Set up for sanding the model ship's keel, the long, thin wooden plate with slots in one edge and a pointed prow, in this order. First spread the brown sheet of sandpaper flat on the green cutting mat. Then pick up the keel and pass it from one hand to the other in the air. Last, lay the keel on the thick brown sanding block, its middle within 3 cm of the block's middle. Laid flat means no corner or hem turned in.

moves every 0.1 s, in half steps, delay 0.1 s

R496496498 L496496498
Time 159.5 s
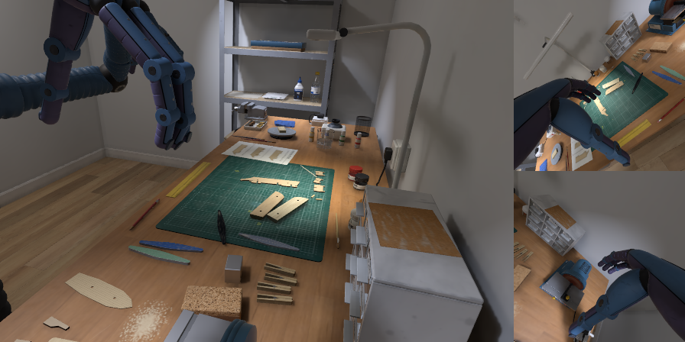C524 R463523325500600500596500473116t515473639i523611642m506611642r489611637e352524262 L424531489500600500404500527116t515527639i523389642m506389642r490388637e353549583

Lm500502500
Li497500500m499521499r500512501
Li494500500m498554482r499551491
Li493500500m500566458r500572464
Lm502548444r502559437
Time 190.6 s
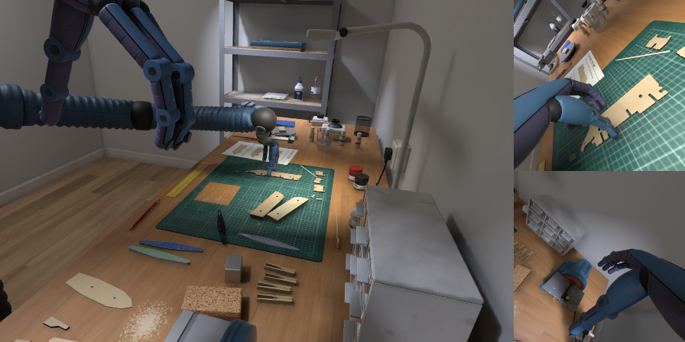C524 R463523325500600500596500473116t515473639i523611642m506611642r489611637e352524262 L514622532500600497476497403048t515490644i524427642m506427642r492469570e390578551

Lt501476501i499511498m500510497r500500496
Lt500506498i501496501m500498501r500500504
Lt500508498i501495502m500497502
Lt500508498i501494502
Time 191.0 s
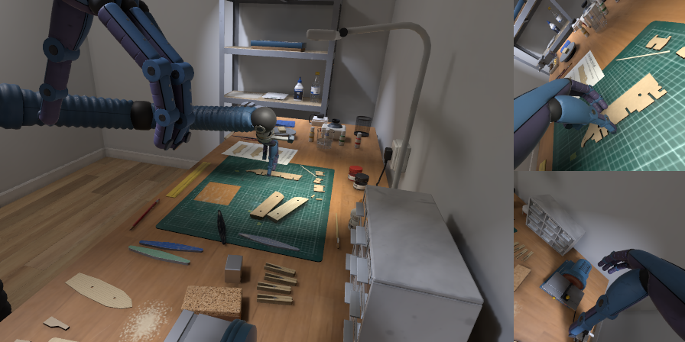C524 R463523325500600500596500473116t515473639i523611642m506611642r489611637e352524262 L514622532500600497476497403033t515482646i523434641m506432641r492469566e390578551

Lt500503499i500497501m500498501
L498494498t500501500
Lt499500500m500499500
Lt499500500
Lt500499500i500499500m500501500
L496496500t501500500
Lt501499500i500501499
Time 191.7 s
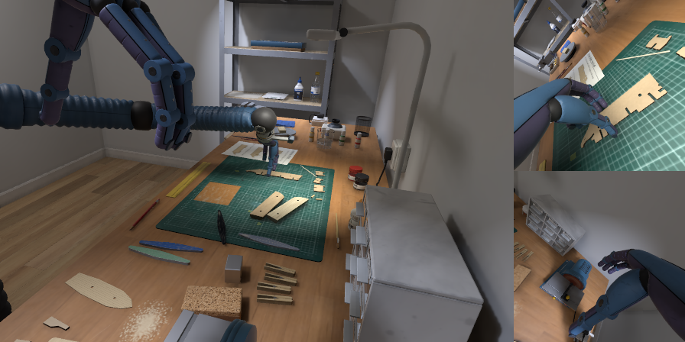C524 R463523325500600500596500473116t515473639i523611642m506611642r489611637e352524262 L514622532500600497476497403043t514487644i524430643m506429643r492469571e390578551

L494496500t500498500m500502499
L490496501t500491501i500505499m500505498r500500498
L488496503t500483501i499508498m500508497r500500496
L488496505m500507498
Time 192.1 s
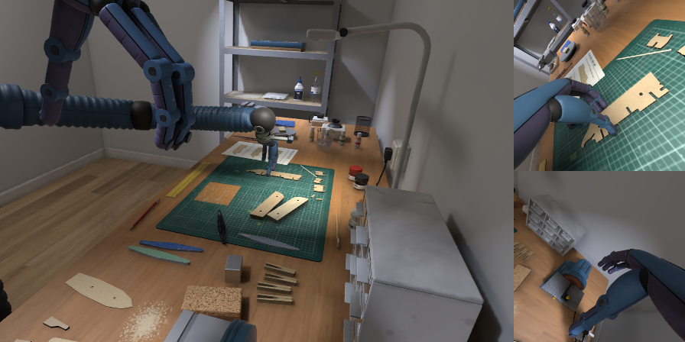C524 R463523325500600500596500473116t515473639i523611642m506611642r489611637e352524262 L513622533500600497476497403038t515484644i524431642m506432642r492469570e389578552

L485498511t500495500i500501500m500502500r500500496
L483500521t500499500i500499501m500501500r500499496
L479500537500502502500t499500500i500498501
L476500553t499500500m500499500r499499497
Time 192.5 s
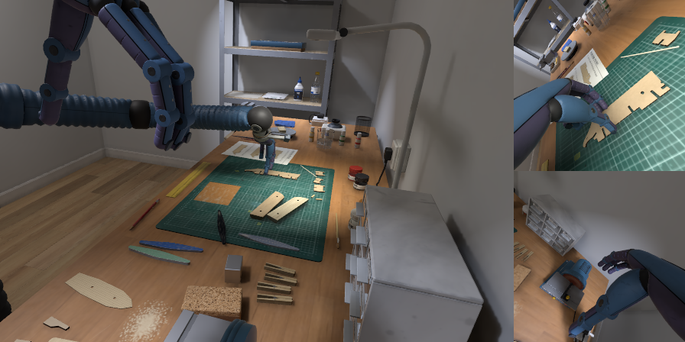C524 R463523325500600500596500473116t515473639i523611642m506611642r489611637e352524262 L511622535500600497476497403033t516482644i523435641m507434641r492468564e387578554

L470500564t499500500r499499499
L463498566i500499500r500500501
L454498561500502500500t500500501r500500503
L444496552t500498500m500501500
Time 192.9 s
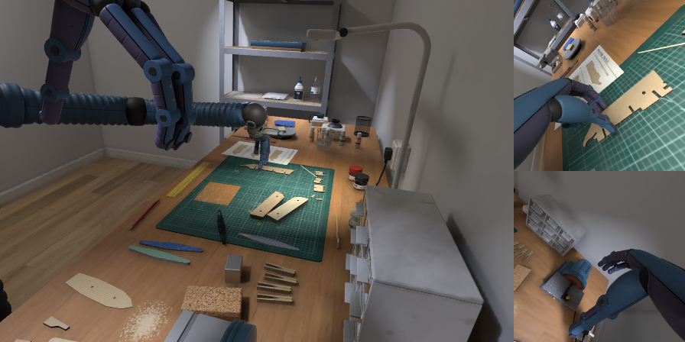C524 R463523325500600500596500473116t515473639i523611642m506611642r489611637e352524262 L505622548499600497475497403037t515484644i523433642m507433641r491467563e380577562

L435496546t500495501i500501500m500502500r500500501e445480548
L431498539500502500500t500493501i500502500r500500499
L429496535m500503500
L428498529t499495500i500503499r500499498
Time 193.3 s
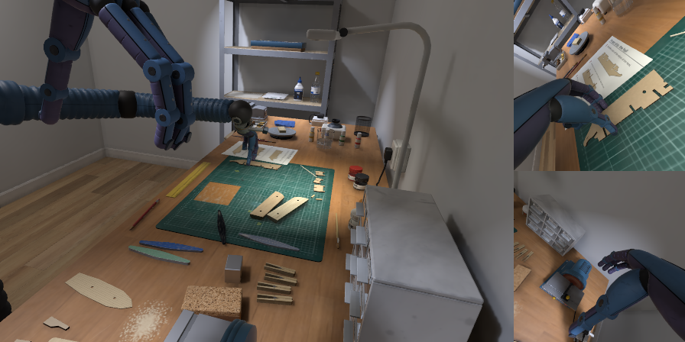C524 R463523325500600500596500473116t515473639i523611642m506611642r489611637e352524262 L492622558499600497473497404036t516484645i523433642m507433642r491467565e367572574

L428498527r500499498
L426498523i500502500m499503499
L426498521t500494500i500500501r500500499
L426498521t500496500i500499500m500501499r500500499
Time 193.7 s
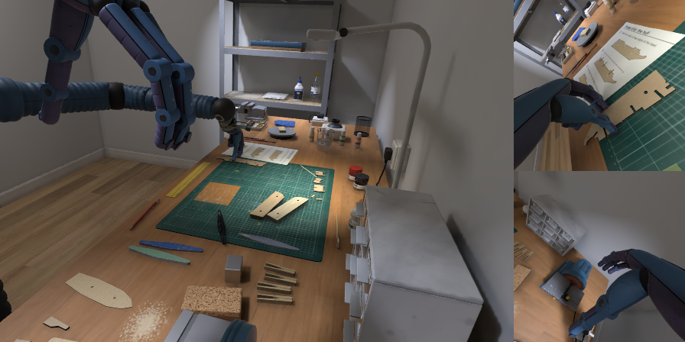C524 R463523325500600500596500473116t515473639i523611642m506611642r489611637e352524262 L477622564500600497473497404034t515484645i523435641m507433642r491466562e352566583

L433500517t499497500i500498500m500501500
L439500516t499499500r500500501
L445500514t499500500m500500501r500501502
L447500514r500501503
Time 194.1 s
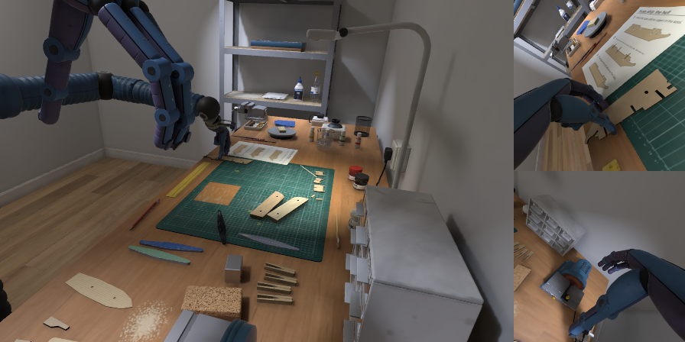C524 R463523325500600500596500473116t515473639i523611642m506611642r489611637e352524262 L463622568499600497473497404035t515483644i523433642m506433641r491466562e340557589

L447500512r500501503
L447500512r500501503
L451500511
L459498509r500500502
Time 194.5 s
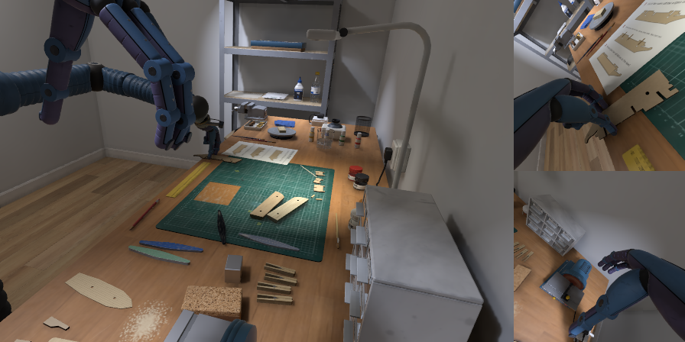C524 R463523325500600500596500473116t515473639i523611642m506611642r489611637e352524262 L452623571499600497473497404036t515484644i523433642m507433642r491468566e330550593

L474498506
L488498501
L496498500500500500500
hold
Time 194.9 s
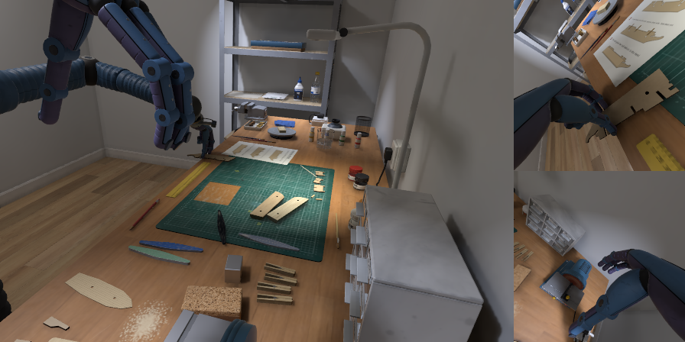C524 R463523325500600500596500473116t515473639i523611642m506611642r489611637e352525262 L446623573499600497473497404036t515484644i523433642m507433642r491468567e325545594

hold
Lt500500501i500499500
L498496500t500502500i500498500m500499500r500501502
Lt500503499i500497500m500498500r500501503
Lt500502499
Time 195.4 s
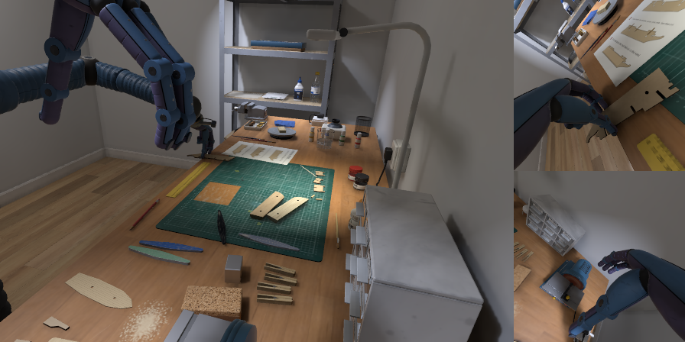C524 R463523325500600500596500473116t515473639i523611642m506611642r489611637e352524262 L446623573499600497473497404037t515485645i523432642m507432642r491468568e325545594

L498480500t500504499i500496500m500495500
L496458500t500505499
L486450499504502496500e486494503
L474456498513506493500t500502500i500500501m500501500e476486504
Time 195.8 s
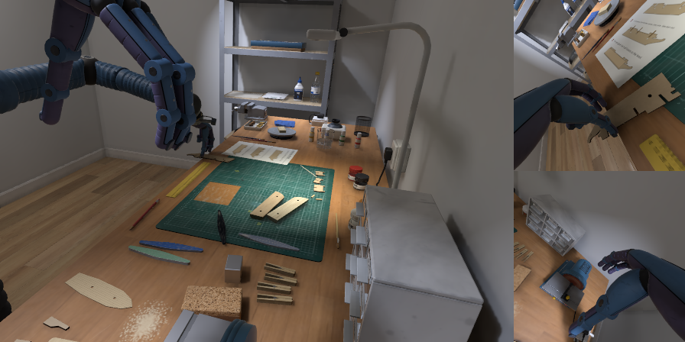C524 R463523325500600500596500473116t515473639i523611642m506611642r489611637e352525262 L446619573499600497473497404045t515487644i523428642m507428642r491469570e324544594

L470468496521510487500m500501500e472480504
L474482496527512484500i500501500e474482504
L474492496529514482500
L470494496529514482500
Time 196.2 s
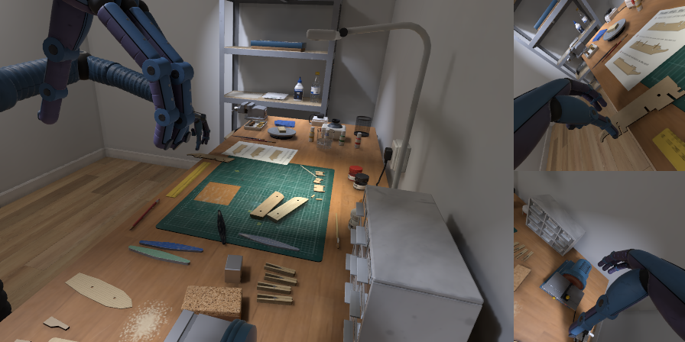C524 R463523325500600500596500473116t515473639i523611642m506611642r489611637e352525262 L441613574508599511467513407046t515489644i523428642m507428642r491469570e317540595

L466496496529514482500t500499500m500501500
L464496496531514482500
L462496497531514482500t500497500i500501500
L462500497529514482500t499500500i501500500
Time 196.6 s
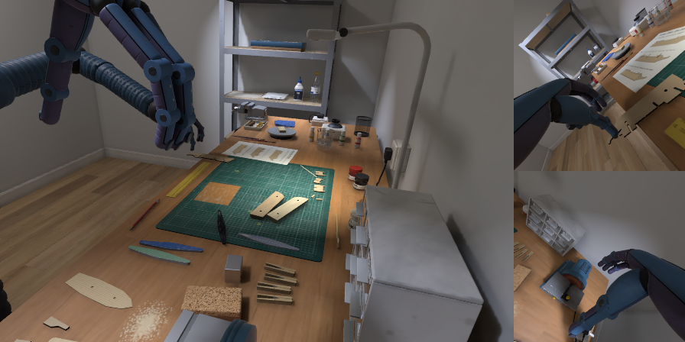C524 R463523325500600500596500473116t515473639i523611642m506611642r489611637e352525262 L436612574524592531461539416045t515489644i523428642m507429642r491469570e310533595

L464498500529514482500i500501500
L464500500529512482500t499500500
L466502500529512482500t500497500m500501500
L470504498531514482500t501500500m500500501
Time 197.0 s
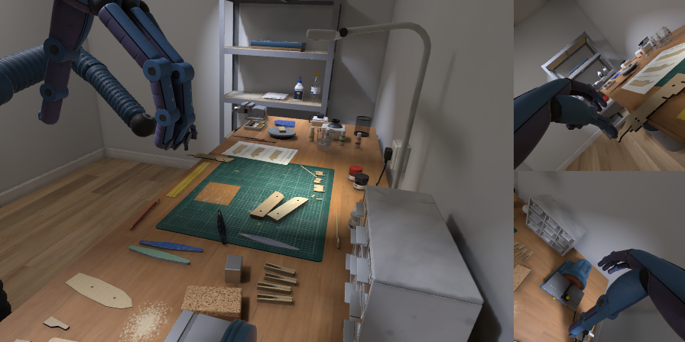C524 R463523325500600500596500473116t515473639i523611642m506611642r489611637e352525262 L429612575539579548460561432044t514488644i524429642m507429642r491469570e306528595

L472504500531514482500t501499500i500501500m500501500
L474506498531514482500i501500500
L478508499529514482500t500498500i500501500
L480510501529514482500t500499500
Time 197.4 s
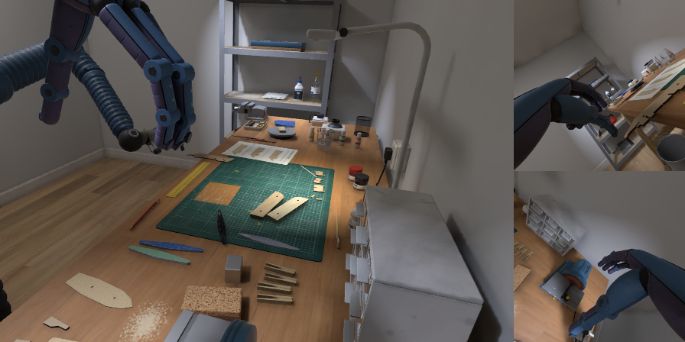C524 R463523325500600500596500473116t515473639i523611642m506611642r489611637e353525262 L424612575554560559463580453041t515486644i524430642m506430642r491469570e308526594

L480512503525516480500t500498500m500501500
L482514503520520475500t499500500
L484514503514524475500t500499500
L484514505512526475500
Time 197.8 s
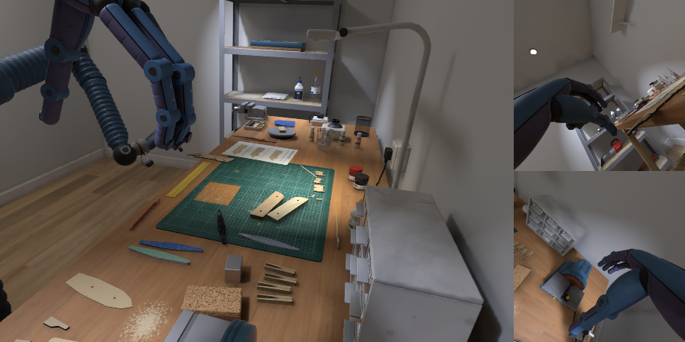C524 R463523325500600500596500473116t515473639i523611642m506611642r489611637e353525262 L421615576570539560472592473039t515484644i523431642m506431642r491469570e311528594

L486514505510526475500t500499500
L490518503510526475500t500495501i500502500m500502500r500500499
L492518503510526475500t500499500r500500501
L494518506510526473500t500498500i500501500m500501500r501500500
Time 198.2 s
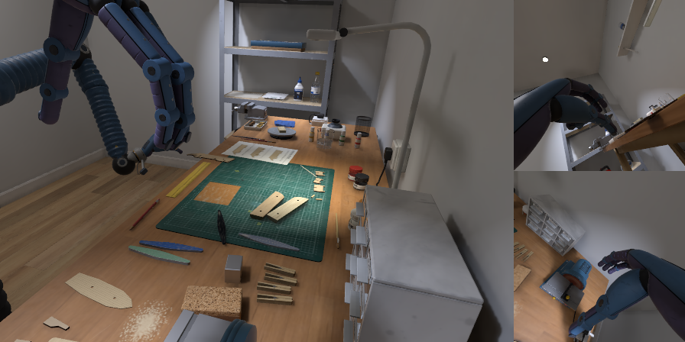C524 R463523325500600500596500473116t515473639i523611642m506611642r489611637e352525262 L419618576586520547486598484037t515483645i523431642m506431642r491469570e315531594

L494520506512526473500t500494500i500502499m500502499r500500498
L496520506512526475500t500501500i500501500m500502500r500499500
L498520504510526475500t500499500m500501500r500500501
L500520504510526475500t500503500i500499501m500499501
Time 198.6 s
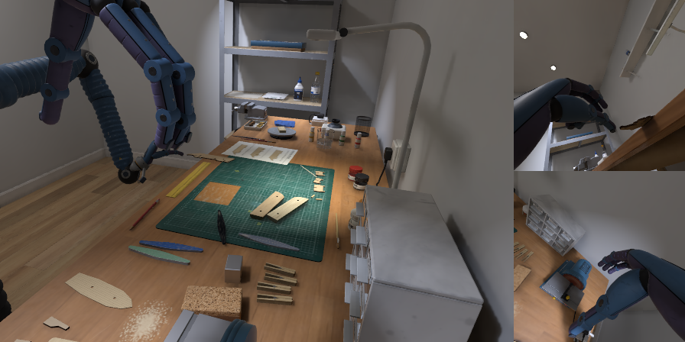C524 R463523325500600500596500473116t515473639i523611642m506611642r489611637e352525262 L419622576596499529503600494030t515479645i523433641m506434641r491468569e320540594

L500514504507520480500i500502501m500501501e518546499
L500506504505510488500t500497500i500501500m500501500r500500499e500538502
L498500502503506492500t500501500m500501500r499500500
L498502500502506494500i500501500m500501500e498526502
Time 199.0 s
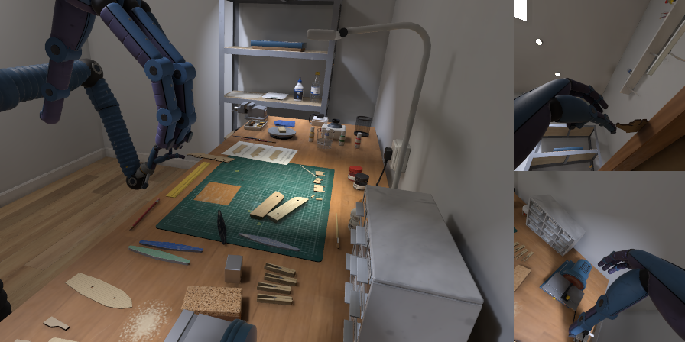C524 R463522325500600500596500473116t515473639i523611642m506611642r489611637e352524262 L419625577598484514517599498031t515481645i523434643m506435642r492469571e322548595

L500500500502504496500
Re506500504 L500500500502504494500r501500500e496524502
L498502502502506494500e494526504
Re506504504 L500500500502506494500e494526502
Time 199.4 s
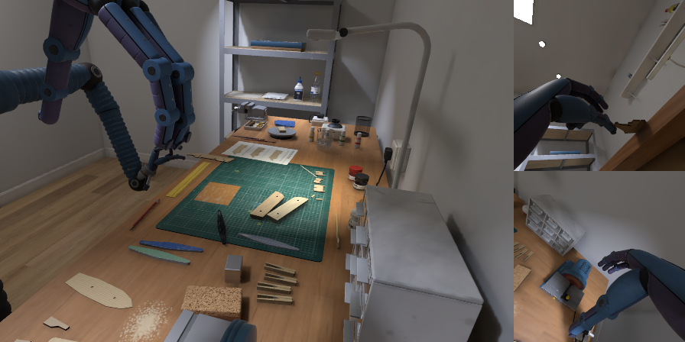C524 R463523325500600500596500473116t515473639i523611642m506611642r489611637e352525262 L419626577597480511520598498031t515482645i523435643m506436642r491469571e321552595

L500502498502506494500
L498500500502506494500i500501500m500501500
L498500500502506496500t500496500i500503499m500503499r500500498
L500500500502504494500t500500499i500501500m500501500r499500500
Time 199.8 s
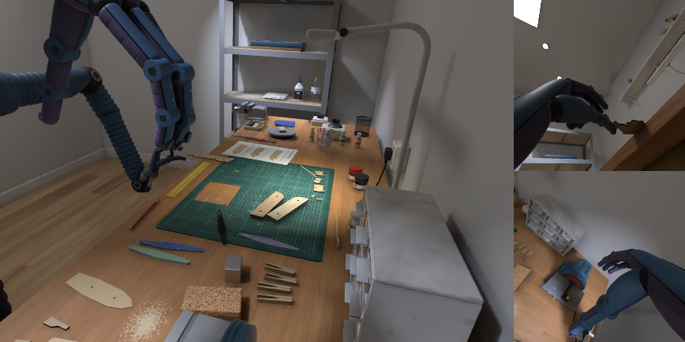C524 R463523325500600500596500473116t515473639i523611642m506611642r489611637e352525262 L419627577597476505525597499031t515482645i523435643m506436642r492469570e321555595

L500500500502504494500m500499500
Re506502502 L500498500502504496500t500501500r500500501e488528501
L498498500502504498500e490520499
Le500512498
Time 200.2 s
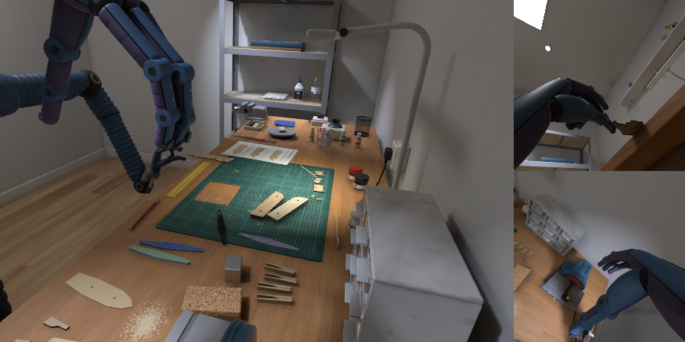C524 R463523325500600500596500473116t515473639i523611642m506611642r489611637e352525262 L420627577596472502528596500029t515480644i523437642m506436642r491469570e319559595

L498496500500502498500
hold
hold
L502494498i500501500
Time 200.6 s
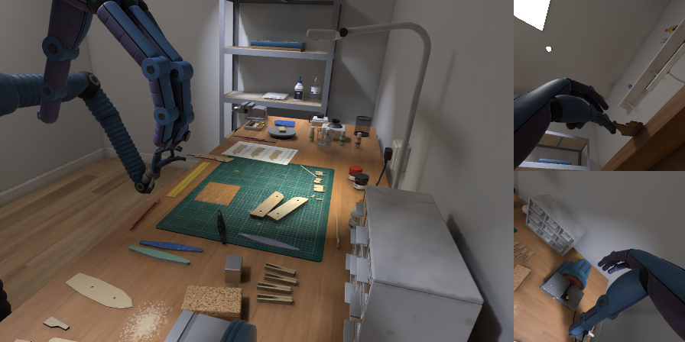C524 R463523325500600500596500473116t515473639i523611642m506611642r489611637e352524262 L419627577596471500529596500030t515481645i523436642m506436642r492469570e318560595

L516494499t500499500m500501500
L534496498i500502500m500502500
L548496497t500497500i500502499
L552496498t500491500i500505498m500504498r500500498
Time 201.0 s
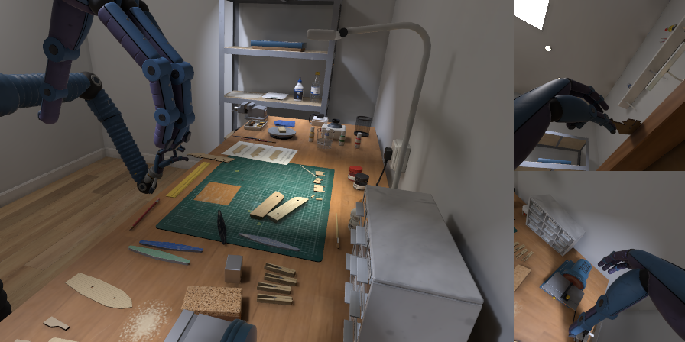C524 R463523325500600500596500473116t515473639i523611642m506611642r489611637e352524262 L423627577596471500529596499028t515480645i523438642m506437642r492469570e322561595

L548496497500500500500t500498500i500503500m500503500r500500501
L544494499t500497500i500501500m500502500r500500501
L538494499t501487500i499506499m500507499r500500498
L532496498t500497499i500501500m500502500r499500500
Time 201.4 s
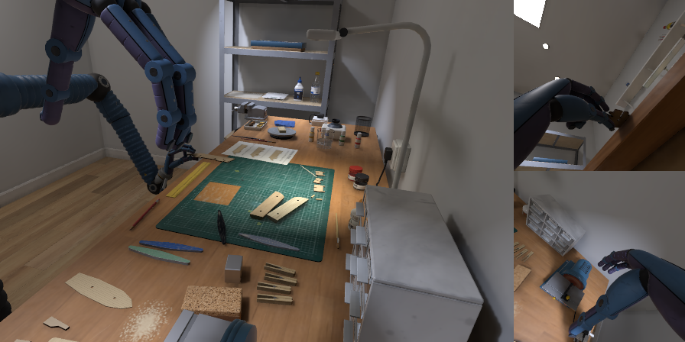C524 R463523325500600500596500473116t515473639i523611642m506611642r489611637e352524262 L435628576596471500529596499020t515476645i523441642m506440642r492469571e331561592

L518496497t500501500r500500501
Li501500501m500500501
Lt500502500
Lt500496499m500502500
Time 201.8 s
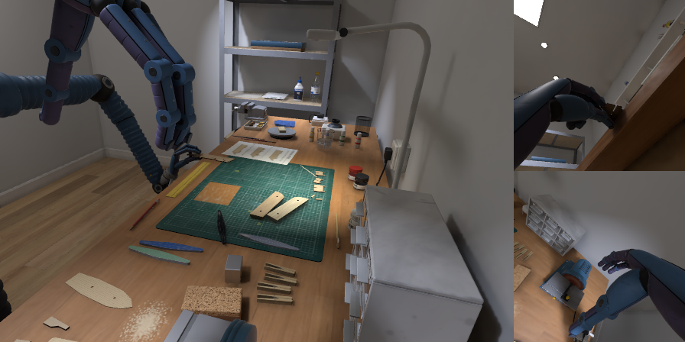C524 R463523325500600500596500473116t515473639i523611642m506611642r489611637e352524262 L439628576596471500529596499014t515472645i524443642m506443642r491469571e334562591

Lt500496499i500504500m500505500
L500494500t500496499i500504500
Lt500493500i499504499m500504499r500500498
Lt501486499i498506497m499505497r500500496
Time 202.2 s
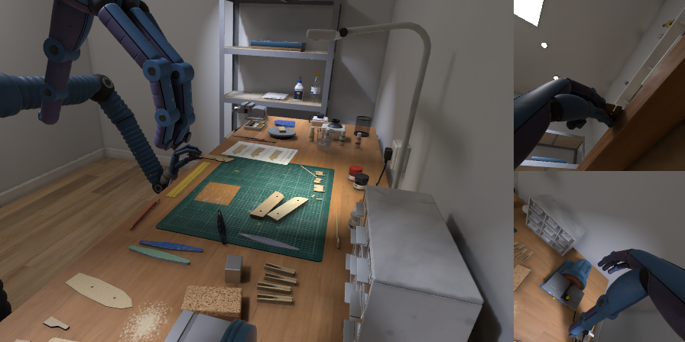C524 R463523325500600500596500473116t515473639i523611642m506611642r489611637e352524262 L439628576596471500529596499006t515468644i524447642m506447642r491468571e334562591

hold
Lt501480497i498511495m499509495r500500496
Lt502468493i497517492m500515492r500499496
L498496498t503468493
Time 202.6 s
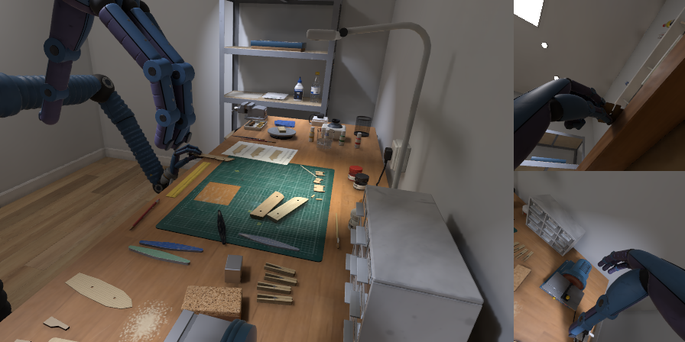C524 R463523325500600500596500473116t515473639i523611642m506611642r489611637e352524262 L440627576596471500529596499001t515463644i523447642m506448641r491468566e335562591

Lt503466492i496520491m499518491r500499497
Lr500499497
L498496500502502500500r500499497
Lr500499497
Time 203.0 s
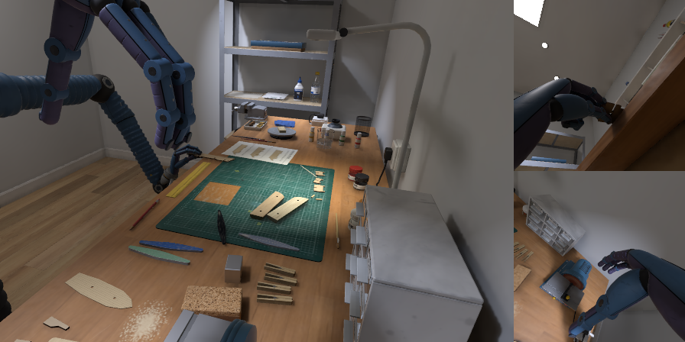C524 R463523325500600500596500473116t515473639i523611642m506611642r489611637e352524262 L440627576596471500529596499000t515462644i526447642m507448642r491467562e335562591

L498496498500500500500
Li493520491r499499498
hold
Lr500498499
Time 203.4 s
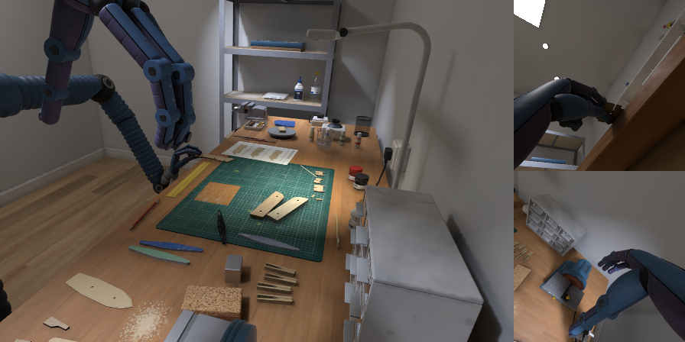C524 R463523325500600500596500473116t515473639i523611642m506611642r489611637e352524262 L440627576595470500530595500000t515462644i525448642m507448642r491466559e335562591

Rr500490501
Rr499454493
Ri501500500r500430467
Rr502438441
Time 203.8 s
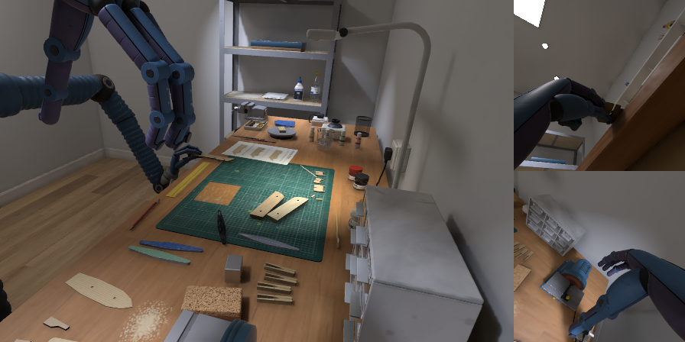C524 R463523325500600500596500473116t515473639i523611642m506611642r489593638e352524262 L440628576596470500530596500000t515462644i523447643m506449642r491464558e335562591

Rr502470449
Rr502492473
Rr501499492
Rr500500494
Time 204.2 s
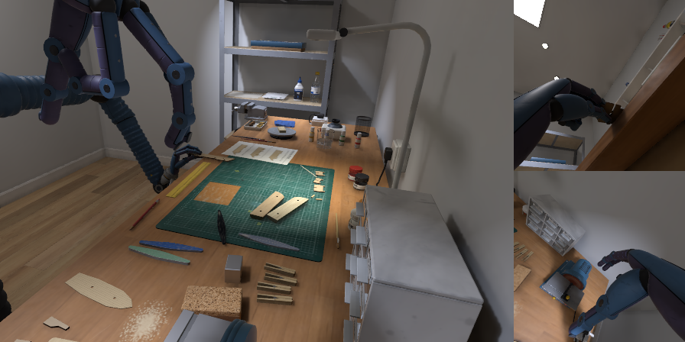C524 R463523325500600500596500473116t515473639i524611642m506611642r491531577e352524262 L440628576596470500530596500000t515462644i523447643m506449642r491464558e335562591

R496502506504504502500t500501501m500499500 L498486500
R495510520510512505500t500506502i500497500m500497500r500500496 L496470500500502500500
R494516532516518507500t500501500i500499500m500499500r500500499 L496446500500504500500e457490517
R491520538520522507500t500501500i500496500m500496500 L496424502502504500500
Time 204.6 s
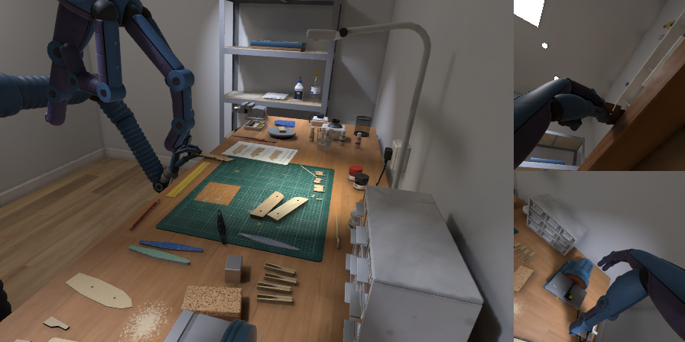C524 R463524328498600503595503469116t515477640i524610642m506610642r491531571e353525263 L439625576595470499530596499000t514463644i523448642m506449642r491464558e332561592

R491522540521524509500t500503501i500495500m500495500 L494406494502506500500
R491526540521524509500m500495500 L493396483500506500500
R493524540521524509500t500505501i500495500m500495500 L496396468500506500500
R491524538521524509500t500505501i500499500m500498500e515514513 L497404450500508500500e470464504
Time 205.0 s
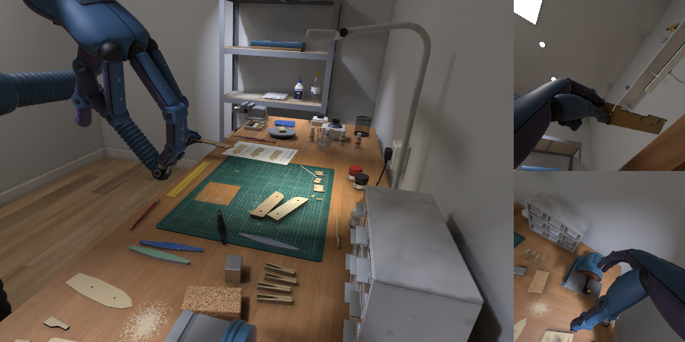C524 R461529337494598519588515454110t515479641i524604642m506604642r491531571e357528266 L439607575596471496529596499000t514463644i523448642m506449642r491464558e313558596

R493524540521524509500t500514503i499494501m500494500r500501497e523532520 L501418432500512500500e492466501
R493522540521524509500t500502500i500498500m500498500r500501500 L504428414500516498500e500480500
R491530540521524509500t500501499i500496500m500495500r500500501 L504446406500518498500e502500500
R489518537521524509500i500497499m500495500e511518511 L505456402500518498500
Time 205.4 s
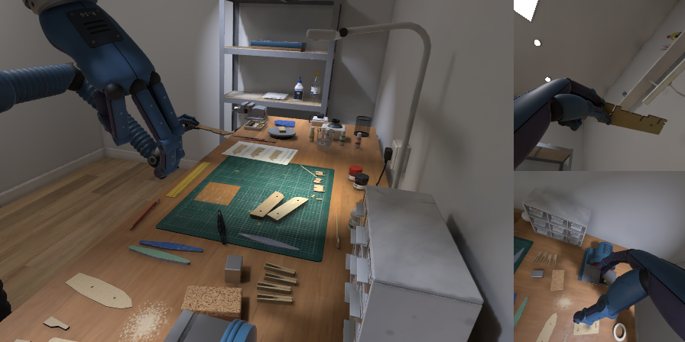C524 R460536347492593536577529443094t515490643i523599643m506599642r491532569e360534269 L440590561595471489529596497000t514463644i523448642m506449642r491464558e306552597

R489522537521524509500t500501502i500496500e511516511 L503464400500514498500
R490520535521524509500t500503500i500495500m500495500e511518511 L505468396500512500500
R490522535521524509500i500495500m500495500 L507470396500514500500
R492522534521524509500t500505498i500495500m500495500 L505470398502514500500
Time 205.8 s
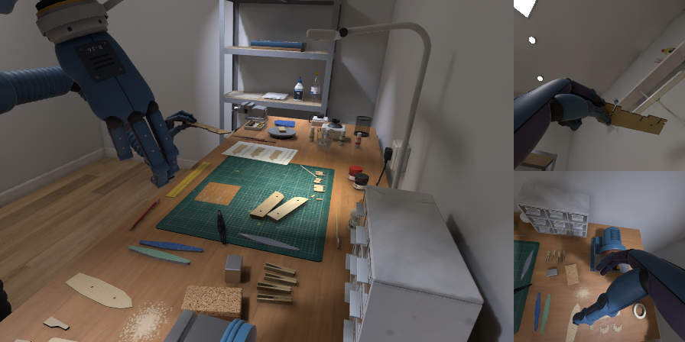C524 R459540357494585552563544436091t515488643i524595642m506594642r491532571e362538270 L441582539593471479528596493000t514463644i523448642m506449642r491464558e310553597

R492522536521522509500i500495500m500495500 L505470398502512500500
R490520535519522509500i500495500m500496500 L505470398500512498500t505465492
R490520533521524509500t500506498i500495500m500495500 L505470398500514498500
R492518532521524509500t500510500i500495500m500496500 L505470398500514500500
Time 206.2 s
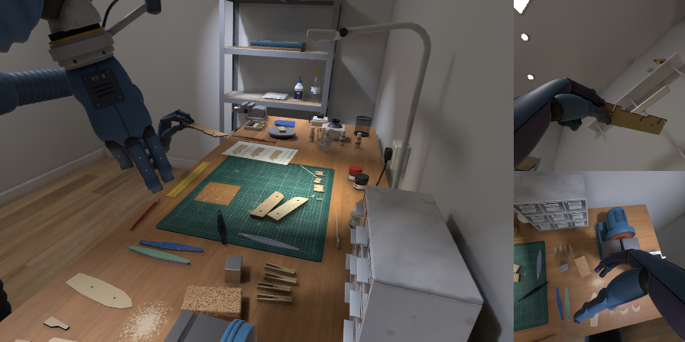C524 R457545365499576565547558434082t515490643i523588642m506587642r491532571e364545271 L443577516591471471528596491000t514463644i523448642m506449642r491464558e318555596

R494516532521524509500t500510502i500495500m500495500 L505468398500512500500
R496514532521524509500t500504501i500495500m500496500 L507468398500512500500
R496514530521524509500t500505501i500495500m501495500 L507468398500512500500
R498512530521524509500i500496500m501496500 L505470398500512500500
